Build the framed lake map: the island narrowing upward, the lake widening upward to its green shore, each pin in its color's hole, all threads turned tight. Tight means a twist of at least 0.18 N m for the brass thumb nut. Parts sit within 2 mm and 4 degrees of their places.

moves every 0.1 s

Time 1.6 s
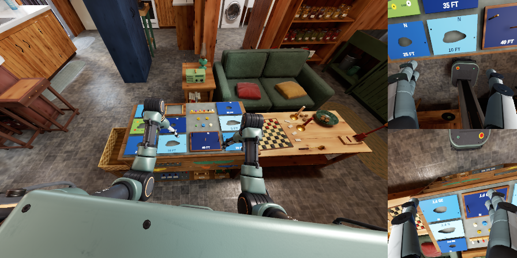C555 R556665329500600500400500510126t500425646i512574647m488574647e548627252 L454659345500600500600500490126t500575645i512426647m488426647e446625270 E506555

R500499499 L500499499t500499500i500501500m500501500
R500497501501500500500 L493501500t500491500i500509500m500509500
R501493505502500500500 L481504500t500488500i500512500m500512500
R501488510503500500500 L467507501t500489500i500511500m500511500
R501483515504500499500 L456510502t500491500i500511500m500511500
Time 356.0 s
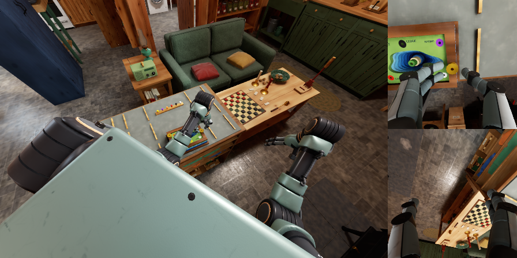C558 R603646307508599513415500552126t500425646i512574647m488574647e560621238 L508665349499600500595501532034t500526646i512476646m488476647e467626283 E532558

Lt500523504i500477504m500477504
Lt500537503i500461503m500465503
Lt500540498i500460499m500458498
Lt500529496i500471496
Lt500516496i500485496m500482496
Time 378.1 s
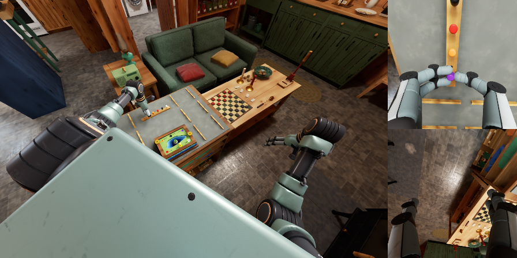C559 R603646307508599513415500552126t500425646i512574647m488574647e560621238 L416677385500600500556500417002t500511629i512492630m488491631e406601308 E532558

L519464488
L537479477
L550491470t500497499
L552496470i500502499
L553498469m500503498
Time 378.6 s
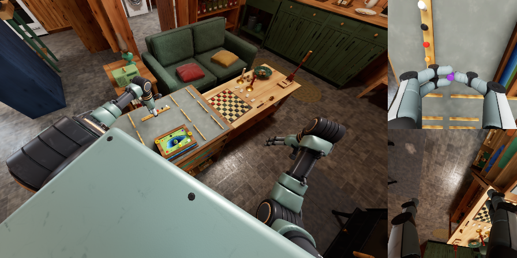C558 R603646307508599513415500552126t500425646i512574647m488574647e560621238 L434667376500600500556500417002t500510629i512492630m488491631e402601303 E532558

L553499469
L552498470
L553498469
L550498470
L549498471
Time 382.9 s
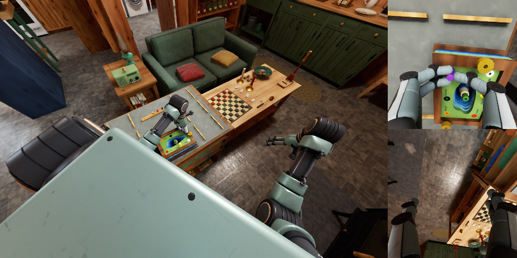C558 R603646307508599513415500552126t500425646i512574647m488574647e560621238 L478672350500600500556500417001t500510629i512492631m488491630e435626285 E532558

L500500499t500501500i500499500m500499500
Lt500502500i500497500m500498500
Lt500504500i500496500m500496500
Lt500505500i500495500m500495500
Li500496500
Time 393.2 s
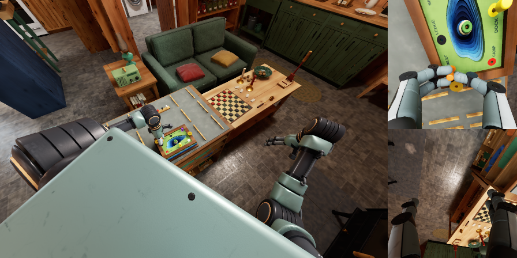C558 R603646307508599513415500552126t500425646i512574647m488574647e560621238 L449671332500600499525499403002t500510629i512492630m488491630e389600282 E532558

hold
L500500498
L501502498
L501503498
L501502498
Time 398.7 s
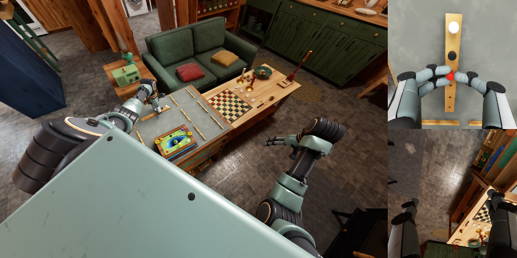C559 R603646307508599513415500552126t500425646i512574647m488574647e560621238 L431683396500600500556500417004t500511630i512489631m488490631e427604319 E532558

Lt500501500i500501500m500505500
Lm500506499
Lt500499499i500502499m500501499
Lt500497498i500503498m500501498
Lm500499499
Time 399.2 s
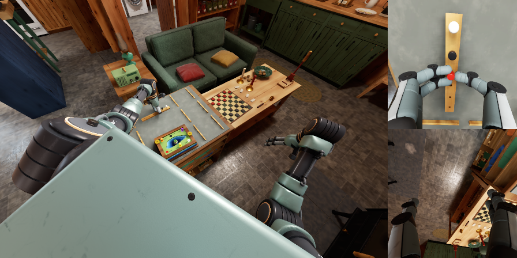C559 R603646307508599513415500552126t500425646i512574647m488574647e560621237 L431683396500600500556500417002t500511630i512491631m488492631e427604319 E532558

Lm500501499
hold
Li500502499
hold
L500494499
L500487499
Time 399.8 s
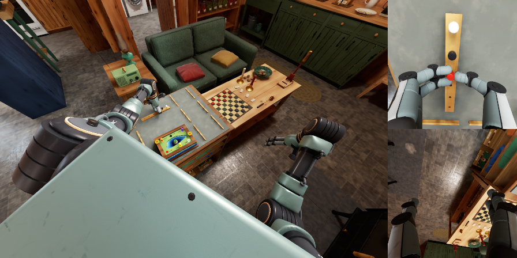C559 R603646307508599513415500552126t500425646i512574647m488574647e560621237 L431683396500600500556500417002t500511629i512491630m488492630e426604319 E532558

L500476498
L500464498
L502457493
L505458484t500497499i500503499
L509470469
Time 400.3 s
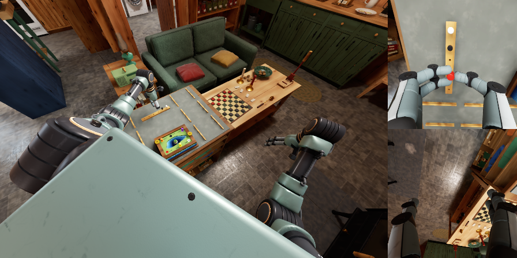C559 R603646307508599513415500552126t500425646i512574647m488574647e560621237 L432666393500600500556500417002t500511629i512491630m488492630e417602315 E532558

L513484455m500502499
L517496446
L518499442t500497498
L519499442
L518499442
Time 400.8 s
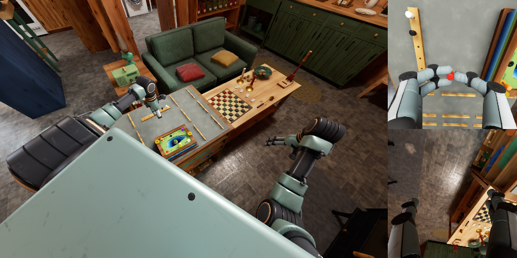C558 R603646307508599513415500552126t500425646i512574647m488574647e560621238 L440662368500600500556500417002t500510629i512491631m488492630e398600300 E532558

L518500442
L518500444
L518499445
L518499444
L518499444
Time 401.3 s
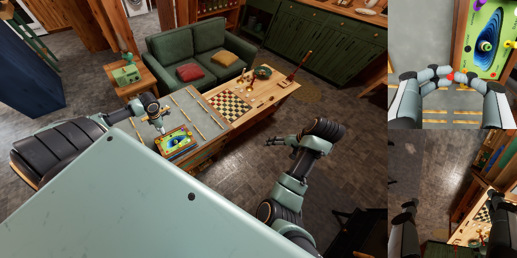C558 R603646307508599513415500552126t500425646i512574647m488574647e560621238 L449663340500600500556500417001t500510629i512491631m488492630e388594290 E532558

L517499446
L515502451
L513506460
L509509471
L505511482i500504498
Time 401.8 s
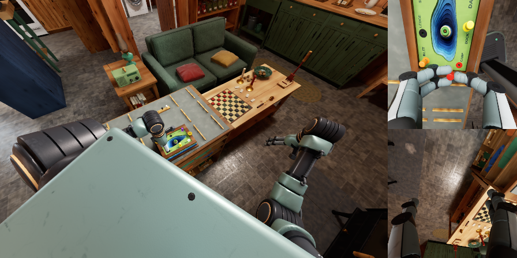C558 R603646307508599513415500552126t500425646i512574647m488574647e560621238 L456665318500600500556500417001t500510629i512491631m488492630e391605273 E532558

L503509491
hold
hold
hold
hold
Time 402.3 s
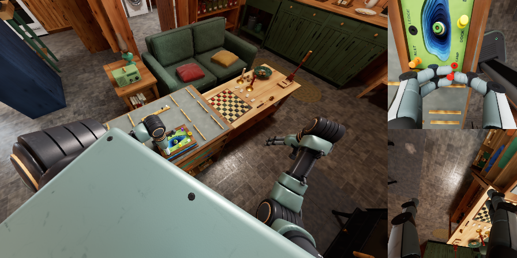C558 R603646307508599513415500552126t500425646i512574647m488574647e560621238 L457667316500600500556500417001t500510629i512491631m488492630e394609268 E532558

hold
hold
hold
hold
hold
hold
L500500499
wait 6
L501501497
L503502496
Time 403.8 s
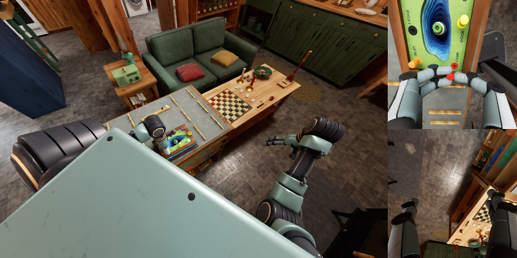C558 R603646307508599513415500552126t500425646i512574647m488574647e560621238 L457668316500600500556500417001t500510629i512491631m488492630e394609267 E532558

L503504496
L502504497
L501504498
L500503499
L500503500
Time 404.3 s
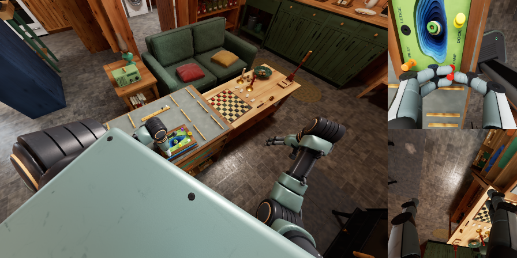C558 R603646307508599513415500552126t500425646i512574647m488574647e560621238 L458670315500600500556500417001t500510629i512491631m488492630e397612264 E532558

L500503499i500504497m500501500
L500502499
Li500503499m500502499
Lt500498499
hold
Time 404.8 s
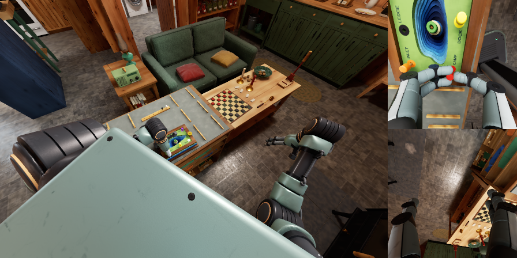C558 R603646307508599513415500552126t500425646i512574647m488574647e560621238 L458671315500600500556500417000t500510629i512493630m488492631e398612263 E532558

hold
L500500498
L500502498t500497499
L501503498
L501502498
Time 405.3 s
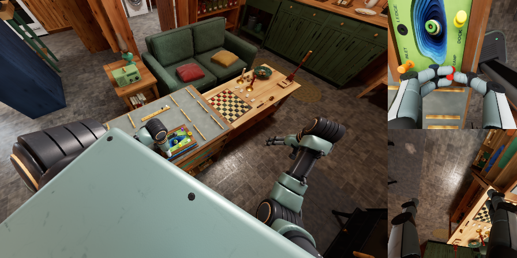C558 R603646307508599513415500552126t500425646i512574647m488574647e560621238 L458672315500600500556500417000t500510629i512493630m488492631e399613262 E532558

L500501498t500500499i500499500m500500499
Lt500504500i500496501m500496500
Lt500506500i500493501m500494500
Lt500506501i500493501m500493500
Li500494500
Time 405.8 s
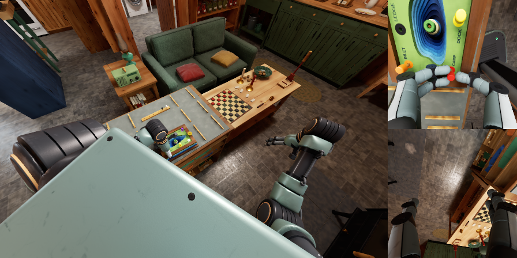C558 R603646307508599513415500552126t500425646i512574647m488574647e560621238 L458673314500600500556500417010t500514629i512487631m488487630e399613261 E532558

Li500498500m500498500
hold
hold
hold
L500491499
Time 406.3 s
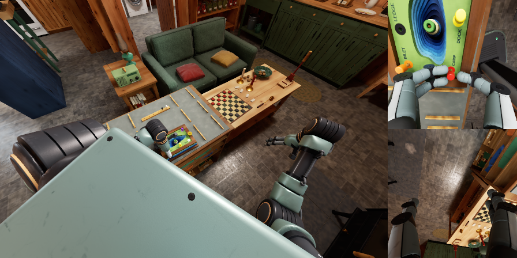C558 R603646307508599513415500552126t500425646i512574647m488574647e560621238 L458673314500600500556500417014t500516630i512485631m488485630e399613261 E532558

L500483501
L496481507
L491486515
L483492530
L476497542
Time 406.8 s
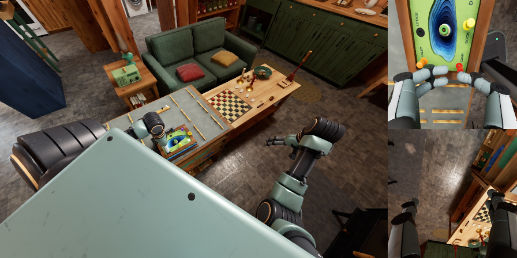C558 R603646308508599513415500552126t500425646i512574647m488574647e560621238 L455666321500600500556500417014t500516630i512485631m488485630e390604275 E532558

L472499551
L471500552
L472501550
L473503547
L479507537
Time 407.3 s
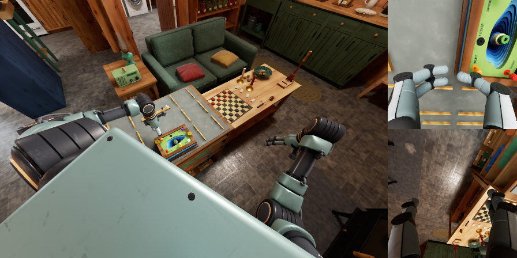C558 R603646307508599513415500552126t500425646i512574647m488574647e560621238 L440667346500600499556499417014t500516630i512485631m488485630e385588293 E532558

L485510526
L492507512
hold
L500499499
hold
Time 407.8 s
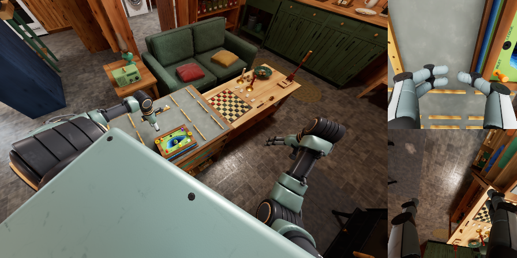C558 R603646307508599513415500552126t500425646i512574647m488574647e560621238 L436670354500600499556499417014t500516630i512485631m488485630e388592294 E532558

B501500499
B505501489
B512502473
B518502461
B518502461
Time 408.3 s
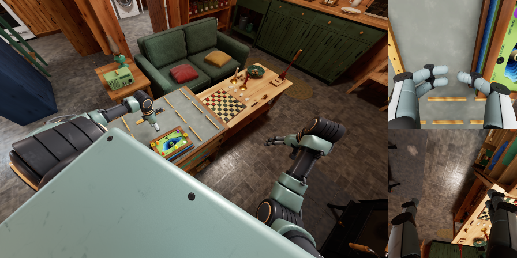C558 R604645308508599513415500552126t500425646i512574647m488574647e562621239 L437670355501600500556500417014t500516630i512485631m488485630e389593295 E532558

B512502476
hold
hold
hold
hold
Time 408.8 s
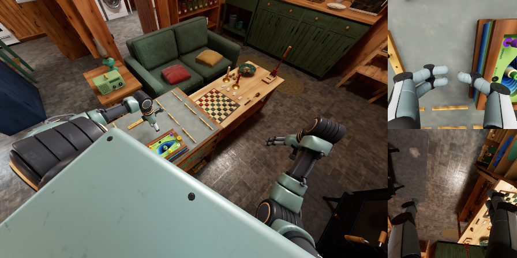C558 R603645307508599514415500552126t500425646i512574647m488574647e560621238 L436670354500600500556500417014t500516630i512485631m488485630e388592294 E532558

hold
hold
hold
hold
hold
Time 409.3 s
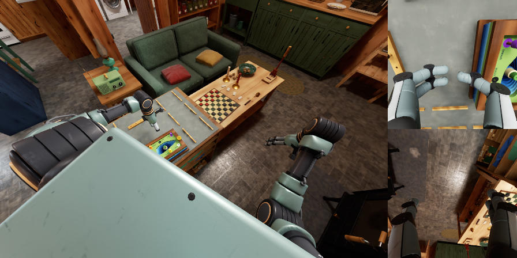C559 R603646307508599513415500552126t500425646i512574647m488574647e560621237 L436670354500600499556499417014t500516630i512485631m488485630e387592293 E532558

hold
L495500508
L489502519
L482504531500499500500
L478506538500498500500
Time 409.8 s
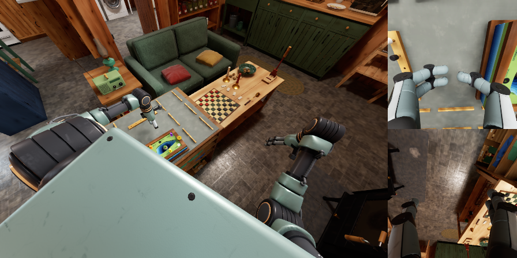C558 R603646307508599513415500552126t500425646i512574647m488574647e560621238 L432671361500600499557499418014t500516630i512485631m488485630e390595296 E532558

L475506542501496500500
L476506542501495500500
L477505540501495501500
L479505535501495501500
L483504528501496501500
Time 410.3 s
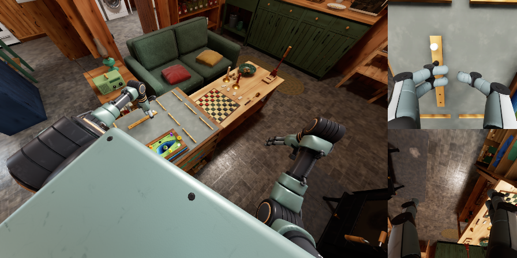C559 R603646307508599513415500552126t500425646i512574647m488574647e560621238 L420675382501600499563499422014t500516630i512485631m488485630e403601305 E532558

L487504522
L492506512501499501500
L497507504
L500505500
hold
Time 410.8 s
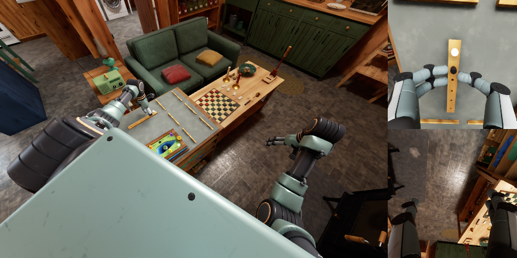C559 R603646307508599513415500552126t500425646i512574647m488574647e560621237 L416679388500600500565500424014t500516630i512485631m488485630e410602311 E532558

hold
L500498498
hold
hold
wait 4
L501499498
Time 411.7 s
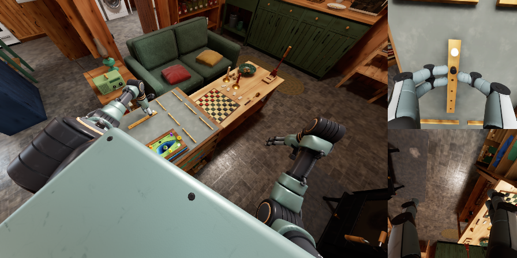C559 R603646307508599513415500552126t500425646i512574647m488574647e560621238 L416679388500600500565500424014t500516630i512485631m488485630e410602310 E532558

L502500497
L503502497
L502504497
L501506498
L500507499
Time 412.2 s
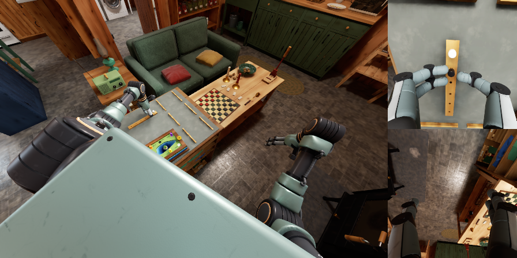C558 R603646307508599513415500552126t500425646i512574647m488574647e560621238 L417681388500600500565500424014t500516630i512485631m488485630e411603310 E532558

L500506499
L500504499
hold
hold
hold
Lt500494500i500505500m500505500
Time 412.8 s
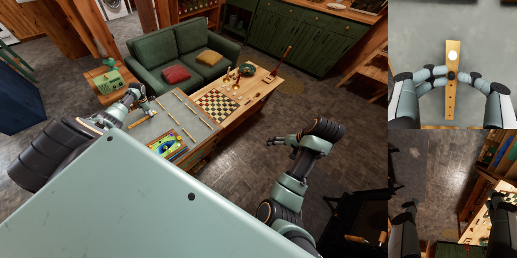C559 R603646307508599513415500552126t500425646i512574647m488574647e560621238 L417683388500600500565500424014t500516630i512485631m488485630e412604311 E532558

hold
Lt500494500i500505500m500505500
Lt500496500i500505500m500505500
Lt500501500i500505500m500501500
Li500505500m500499500
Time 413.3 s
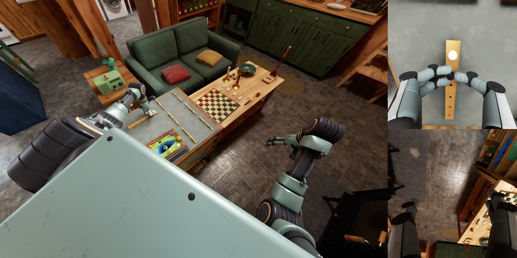C558 R603646307508599513415500552126t500425646i512574647m488574647e560621238 L417683388500600500565500424003t500511630i512492631m488491631e412603311 E532558

Lt500499498i500501499m500501499
Lt500496497i500501498m500503498
Lt500497498i500499499m500503499
Li500501499
hold
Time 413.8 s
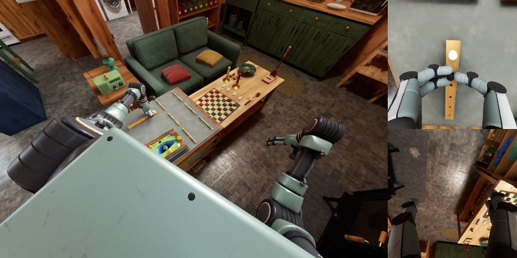C559 R603646307508599513415500552126t500425646i512574647m488574647e560621238 L417683388500600500565500424002t500511629i512492630m488491630e412603311 E532558

hold
Lt500498500
hold
L500492498
L500483498
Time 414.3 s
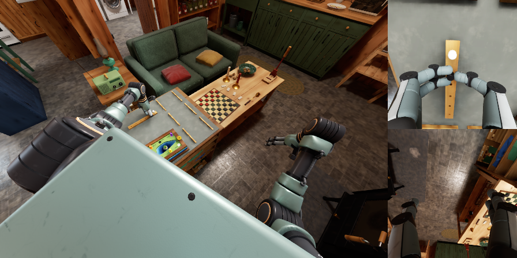C559 R603646307508599513415500552126t500425646i512574647m488574647e560621237 L417682387500600500565500424002t500511630i512492630m488491631e411603310 E532558

L500470499
L501462496
L507465483
L515476467
L521488455t500497498m500504498
